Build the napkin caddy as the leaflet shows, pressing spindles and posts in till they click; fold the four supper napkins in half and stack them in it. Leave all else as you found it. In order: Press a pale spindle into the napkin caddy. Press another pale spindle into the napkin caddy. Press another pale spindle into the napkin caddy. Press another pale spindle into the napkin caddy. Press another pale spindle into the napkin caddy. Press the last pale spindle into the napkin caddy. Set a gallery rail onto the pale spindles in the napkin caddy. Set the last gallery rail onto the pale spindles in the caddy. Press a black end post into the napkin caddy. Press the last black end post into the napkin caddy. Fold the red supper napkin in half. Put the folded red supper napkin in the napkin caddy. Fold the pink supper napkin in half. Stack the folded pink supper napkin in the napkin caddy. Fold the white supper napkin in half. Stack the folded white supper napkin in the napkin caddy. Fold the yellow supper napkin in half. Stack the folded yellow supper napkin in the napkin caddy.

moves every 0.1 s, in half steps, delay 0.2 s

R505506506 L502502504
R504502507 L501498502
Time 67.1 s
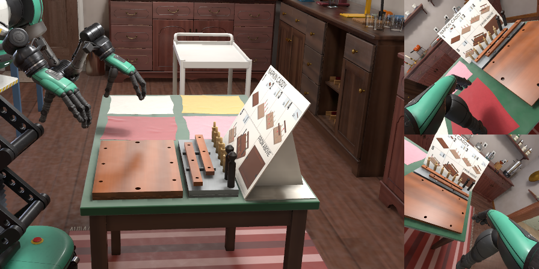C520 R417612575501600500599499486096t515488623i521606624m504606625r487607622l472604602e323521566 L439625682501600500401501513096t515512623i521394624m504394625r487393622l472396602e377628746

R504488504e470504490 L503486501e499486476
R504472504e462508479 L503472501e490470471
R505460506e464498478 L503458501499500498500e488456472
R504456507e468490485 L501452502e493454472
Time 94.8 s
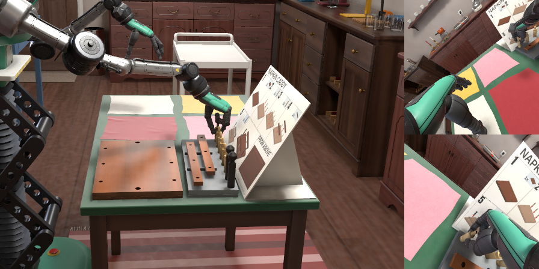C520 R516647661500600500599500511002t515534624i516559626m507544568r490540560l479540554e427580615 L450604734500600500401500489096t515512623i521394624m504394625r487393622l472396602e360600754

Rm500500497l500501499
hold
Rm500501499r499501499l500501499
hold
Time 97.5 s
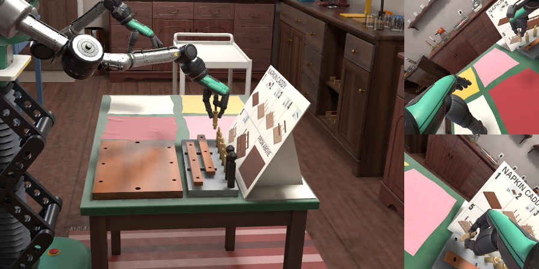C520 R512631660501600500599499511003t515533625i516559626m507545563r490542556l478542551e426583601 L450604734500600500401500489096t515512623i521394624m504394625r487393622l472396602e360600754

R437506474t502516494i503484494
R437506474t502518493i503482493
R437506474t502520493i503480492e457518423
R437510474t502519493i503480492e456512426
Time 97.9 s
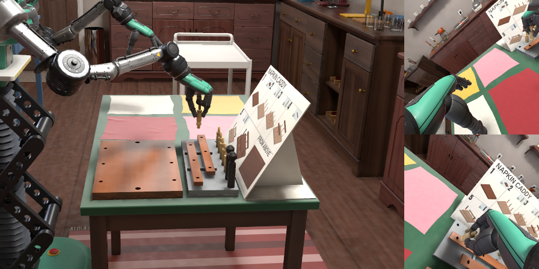C520 R498631654501600500599499511002t516534624i516559626m507545563r490543556l478542551e418590587 L450604734500600500401500489096t515512623i521394624m504394625r487393622l472396602e360600754

R440516474
R451526478
R464534482
R477530489t501516495i503483494 L504504500
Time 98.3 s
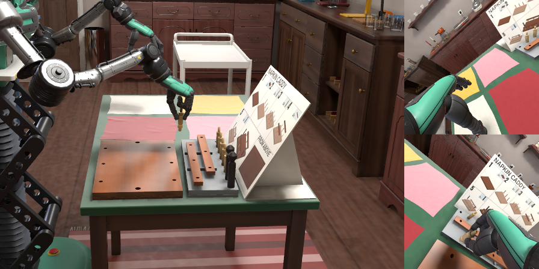C520 R484632648501600500599499511002t516535624i516559626m507545563r490543556l478542551e411592577 L450604734500600500401500489096t515512623i521394624m504394625r487393622l472396602e360600754

R488522495t501510497i502489496m500500499r500501499
R497514499499500503500t500508498i501490497
hold
R504504500i502491497
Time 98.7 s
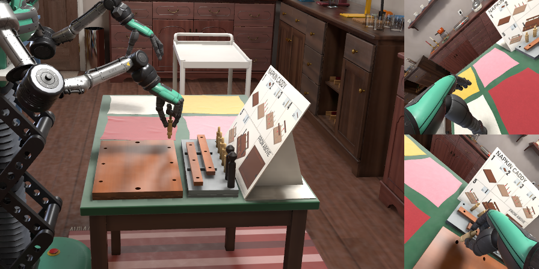C520 R479637645500600500599500511003t516534624i516559626m507545563r490543556l478542551e408593574 L450604734500600500401500489096t515512623i521394624m504394625r487393622l472396602e360600754

Rt501510497
hold
hold
hold
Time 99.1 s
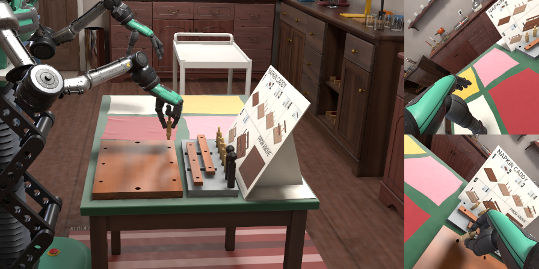C520 R479637645499600500599501511003t515533624i516559626m507545562r490543556l478542551e408593574 L450604734500600500401500489096t515512623i521394624m504394625r487393622l472396602e360600754

hold
R505506502
hold
hold
hold
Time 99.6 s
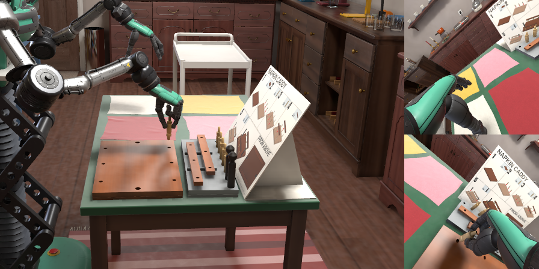C520 R479637645499600500599501511003t515534624i516559626m507545562r490543556l478542551e408593574 L450604734500600500401500489096t515512623i521394624m504394625r487393622l472396602e360600754

hold
R504506500
R504510500
R504512500
R505514502
R504514500499498498500
R504516500
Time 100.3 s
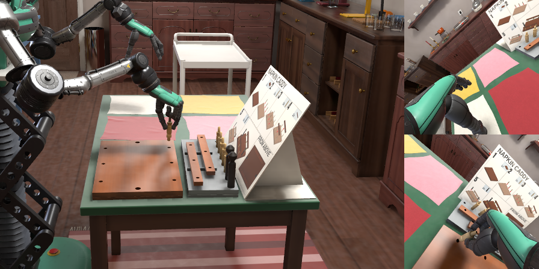C520 R479638645499600500599501511003t515534624i516559626m507545562r490543556l478542551e408594574 L450604734500600500401500489096t515512623i521394624m504394625r487393622l472396602e360600754

R504516500
R504516500
R504516500
R504516500
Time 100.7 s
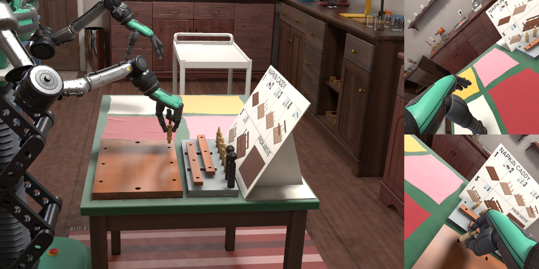C520 R479641645500600500599500512003t515534624i516559626m507545562r490543556l478542551e407594574 L450604734500600500401500489096t515512623i521394624m504394625r487393622l472396602e360600754

R504514503
R504514503
R504516500
R504516500
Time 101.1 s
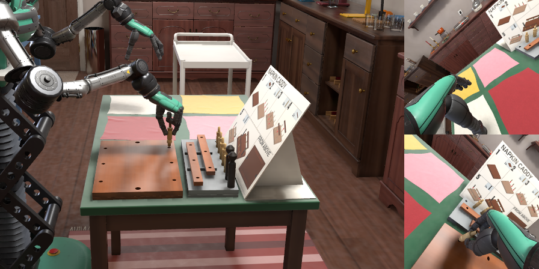C520 R479643645500600500599500512003t515534624i516559626m507545562r490543556l478542551e407595575 L450604734500600500401500489096t515512623i521394624m504394625r487393622l472396602e360600754

R503504501i501490497
R503502501t502512496i501488496
hold
hold
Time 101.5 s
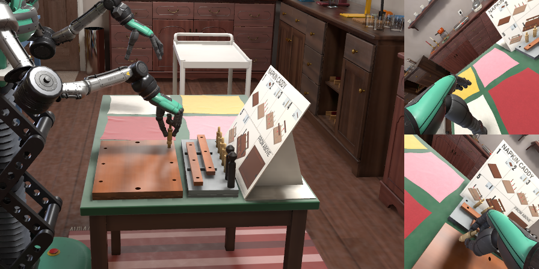C520 R479644645500600500599500512003t515534624i516559626m507545562r490543556l478542551e407595575 L450604734500600500401500489096t515512623i521394624m504394625r487393622l472396602e360600754

hold
hold
Rt501511497
R504506500t500508498i501490497
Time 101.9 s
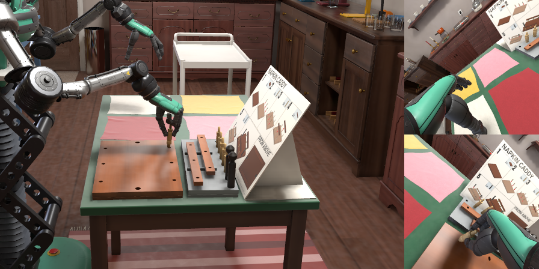C520 R479644645500600500599500512002t516534624i516559626m507545562r490543556l478542551e407595575 L450604734500600500401500489096t515512623i521394624m504394625r487393622l472396602e360600754

R505508497
R504512496
R504512496
R505510497
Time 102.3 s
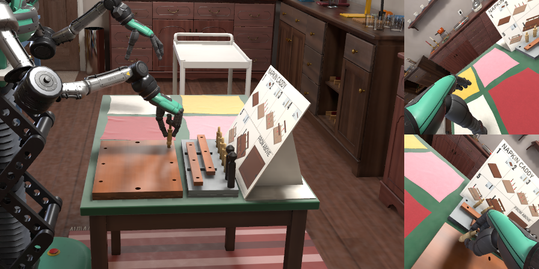C520 R479644644500600500599500512003t516534624i516559626m507545562r490543556l478542551e407595575 L450604734500600500401500489096t515512623i521394624m504394625r487393622l472396602e360600754

R504510500
R504510500
R504510500
R504510500
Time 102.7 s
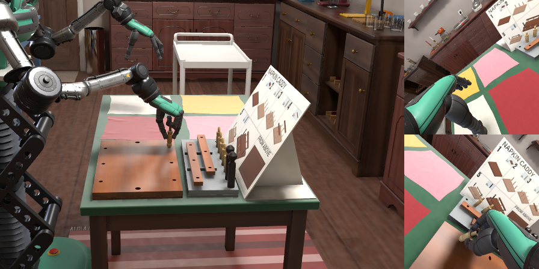C520 R479646644500600500599500512003t516533624i516559626m507545562r490543556l478542551e406595575 L450604734500600500401500489096t515512623i521394624m504394625r487393622l472396602e360600754

R504512503
R504510503
R504510500
R504512500t500511497i502490497
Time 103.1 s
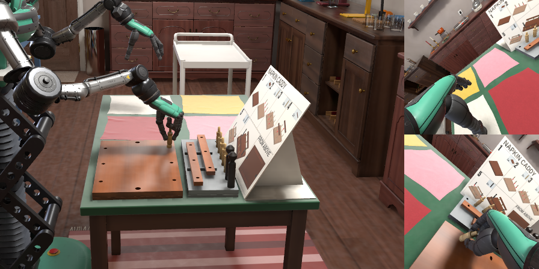C520 R479647644500600500599500512003t516533624i516559626m507545562r490543556l478542551e406595575 L450604734500600500401500489096t515512623i521394624m504394625r487393622l472396602e360600754

Rt500513496i502488496
Rt500515495i502487495
Rt501517494i503485494
Rt501519493i503483493
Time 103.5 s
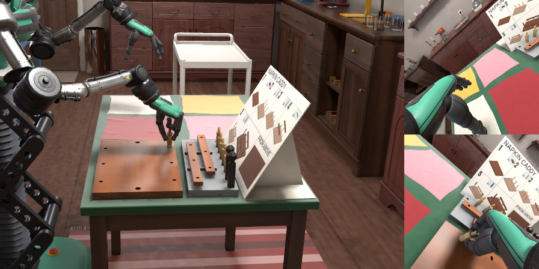C520 R479647644500600500599500512003t515533624i516558625m507545562r490543556l478542551e406595575 L450604734500600500401500489096t515512623i521394624m504394625r487393622l472396602e360600754

Rt501521493i503482493
R504504500
hold
R506506499
Rt501514495i502487495
R506504499t501516494i502485494
Rt501518493i503483493
Rt501517494i503485495
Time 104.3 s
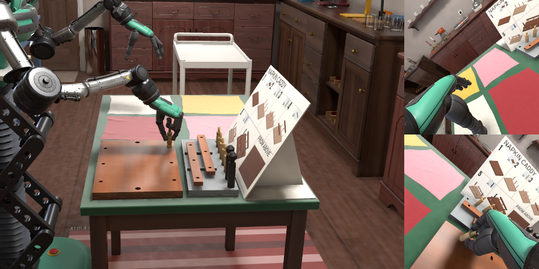C520 R479647644500600500599500512002t515534624i516557625m507545562r490543556l478542551e406595575 L450604734500600500401500489096t515512623i521394624m504394625r487393622l472396602e360600754

R504504500t501519493i503484494
Rt501521492i503482493
R504504500t501518494i502485494
Rt500511497i501491497
Rt501514496i502489496
Rt501516495i502486495
Rt500510497i501492498
Rt500511496i501491497
Rt500513496i502489496
R504502500t501515495i503487495
Rt501517494i503485494
R504500500t501519493i502483493
R503504501t501521492i502482492
R504504500
Ri503482493
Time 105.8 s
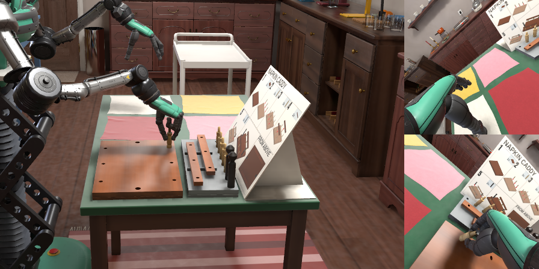C520 R479647644500600500599500512002t515534624i516557625m507545562r490543556l478542551e406595575 L450604734500600500401500489096t515512623i521394624m504394625r487393622l472396602e360600754

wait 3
Rt501512496i502489496
Rt500502499i500498499
Rt500499500i500501500
Rt500499500i500501500
Rt500499500i500502500
Rt500498500i499503500
Rt500493500i499508500m500499503r500498502l500499502
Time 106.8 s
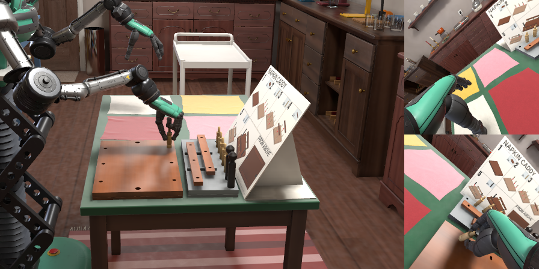C520 R479647644500600500599500512005t515532624i516559625m507545562r490543556l478542551e406595575 L450604734500600500401500489096t515512623i521394624m504394625r487393622l472396602e360600754

Rt500492500i499509500m500499504r500499504l500499503
Rt500494500i500507500m500499508r500498507l501497504
Rm499500505l501499505
Rr500500504
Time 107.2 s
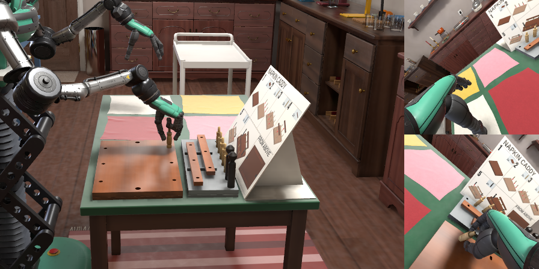C520 R479647644500600500599500512014t515526624i515566625m507544565r490542558l478541552e406595575 L450604734500600500401500489096t515512623i521394624m504394625r487393622l472396602e360600754

Rm500500502r500500502l500500503
Rm500500502r500500502
Rm500500502l500500502
Rm500500502r500500502
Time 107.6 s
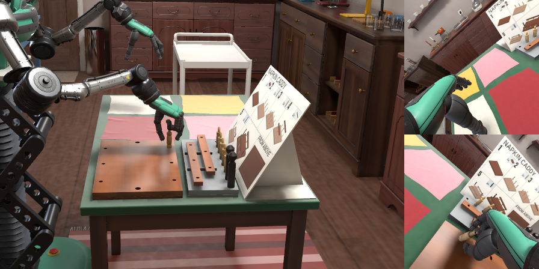C520 R479647644500600500599500512018t515523624i515570625m506544571r490541565l478539559e406595575 L450604734500600500401500489096t515512623i521394624m504394625r487393622l472396602e360600754

Rm500500502r500499501
Rm500500502
Rm500500502
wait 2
R505492502
R505478502
R505460502502500499500
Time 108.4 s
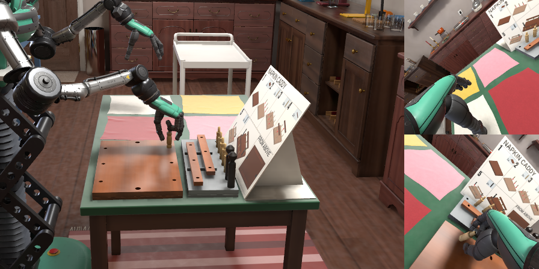C520 R479646644500600500599500512018t515523624i515570625m506543574r490540566l478539559e406595575 L450604734500600500401500489096t515512623i521394624m504394625r487393622l472396602e360600754

R508450503
R525448505501502502500
R544456507
R564474510
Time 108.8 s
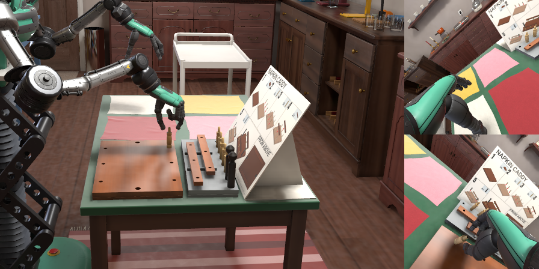C520 R480636644501600501599499512018t515523624i515570625m506543574r490540566l478539559e407594574 L450604734500600500401500489096t515512623i521394624m504394625r487393622l472396602e360600754

R578492512
R582500512
R582502512
R582504512
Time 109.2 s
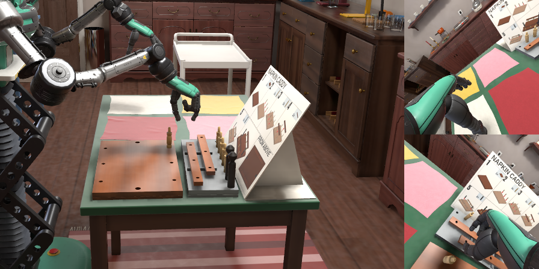C520 R493631646499600501599500511018t515523624i515570625m506543574r490540566l478539559e414591580 L450604734500600500401500489096t515512623i521394624m504394625r487393622l472396602e360600754

R581506510e526478520
R576512509
R565518509
R548520507
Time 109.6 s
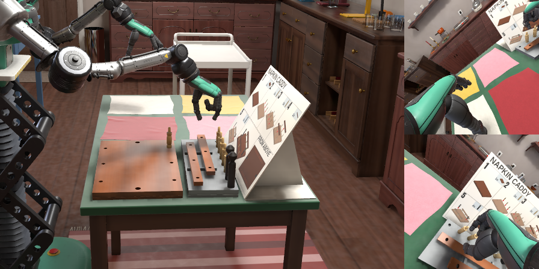C520 R511631649499600500599501511018t515523624i515570625m506543574r490540566l478539559e425584594 L450604734500600500401500489096t515512623i521394624m504394625r487393622l472396602e360600754

R536518504
hold
R513508503
hold
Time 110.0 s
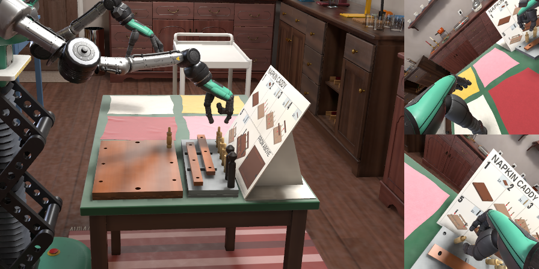C520 R517634649499600500599501511018t515523624i515570625m506543574r490540566l478539559e427581599 L450604734500600500401500489096t515512623i521394624m504394625r487393622l472396602e360600754

hold
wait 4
R508504503
hold
hold
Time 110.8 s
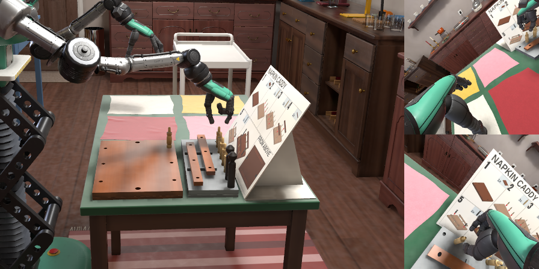C520 R517634650500600501599500511018t515523624i515570625m506543574r490540566l478539559e427581599 L450604734500600500401500489096t515512623i521394624m504394625r487393622l472396602e360600754

R510506502500500500500
R510508502
R510516502
R510524502
R511536504
R513546503
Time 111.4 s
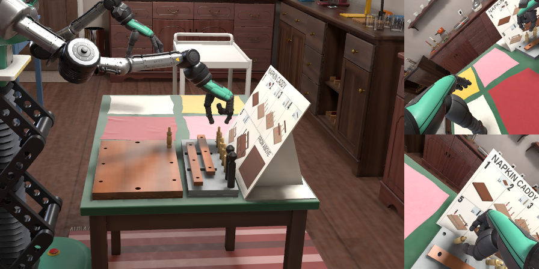C520 R517635649500600500599500511018t515523624i515570625m506543574r490540566l478539559e427582599 L450604734500600500401500489096t515512623i521394624m504394625r487393622l472396602e360600754

R513550503
R513548503
R512538501
R513528498498500501500
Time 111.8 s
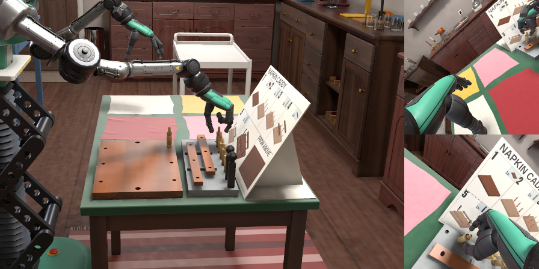C520 R517642649500600500599500511018t515523624i515570625m506543574r490540566l478539559e426582602 L450604734500600500401500489096t515512623i521394624m504394625r487393622l472396602e360600754

R511520499
R511514499
hold
R513510498
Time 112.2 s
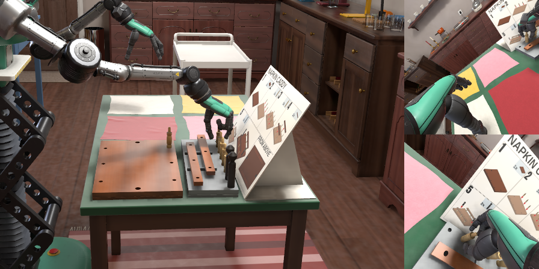C520 R517647650500600500599500512018t515523624i515570625m506543574r490540566l478539559e426583605 L450604734500600500401500489096t515512623i521394624m504394625r487393622l472396602e360600754

hold
hold
Rt500503500i499497500
Rt500505500i499495500
